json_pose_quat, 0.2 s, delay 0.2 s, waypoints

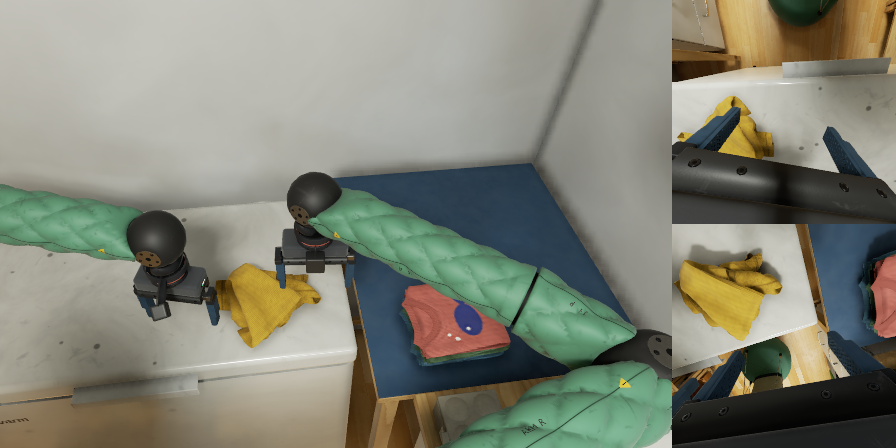R 626 -338 182, 0 0 -100, 0 -100 0, 110. L 583 -94 144, 0 0 -100, 17 98 0, 110. Camera 48 -334 945, 69 -5 -73, -4 -100 3
{"right": {"position": [0.626, -0.338, 0.182], "rotation": [0.000, -1.000, 0.000, 0.000], "gripper": 0.110}, "left": {"position": [0.583, -0.094, 0.144], "rotation": [0.003, 0.087, 0.996, -0.001], "gripper": 0.110}}

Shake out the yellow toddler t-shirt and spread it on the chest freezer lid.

{"right": {"position": [0.654, -0.330, 0.154], "rotation": [0.000, -1.000, 0.000, 0.001], "gripper": 0.071}}
